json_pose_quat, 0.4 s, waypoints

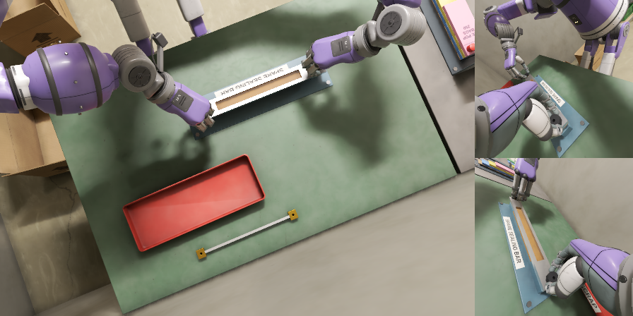R 440 -13 71, 0 -1 -100, 78 63 0, 20, tips 16 29 124, 21 63 125, 3 64 125, -13 60 122. L 439 306 72, 0 1 -100, 26 97 1, 20, tips 15 -28 124, 21 -62 125, 4 -64 125, -12 -58 122. Base. Camera 649 -2 933, -8 4 -100, 38 92 1
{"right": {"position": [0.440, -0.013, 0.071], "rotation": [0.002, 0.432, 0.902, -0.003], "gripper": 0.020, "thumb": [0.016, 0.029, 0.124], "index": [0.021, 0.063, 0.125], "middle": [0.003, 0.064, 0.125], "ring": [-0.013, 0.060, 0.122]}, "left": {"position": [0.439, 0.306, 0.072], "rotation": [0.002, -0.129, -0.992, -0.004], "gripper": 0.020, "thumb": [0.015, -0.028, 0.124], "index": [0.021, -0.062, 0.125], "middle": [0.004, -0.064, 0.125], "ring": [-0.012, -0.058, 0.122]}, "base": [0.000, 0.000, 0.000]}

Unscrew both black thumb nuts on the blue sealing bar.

{"right": {"rotation": [-0.001, 0.179, 0.984, -0.002], "gripper": 0.005, "thumb": [0.015, 0.042, 0.120], "index": [0.020, 0.056, 0.122], "middle": [0.004, 0.060, 0.124], "ring": [-0.013, 0.061, 0.122]}, "left": {"position": [0.441, 0.305, 0.072], "rotation": [0.001, 0.134, -0.991, 0.000], "gripper": 0.005, "thumb": [0.016, -0.044, 0.120], "index": [0.020, -0.053, 0.123], "middle": [0.005, -0.060, 0.124], "ring": [-0.012, -0.059, 0.122]}}
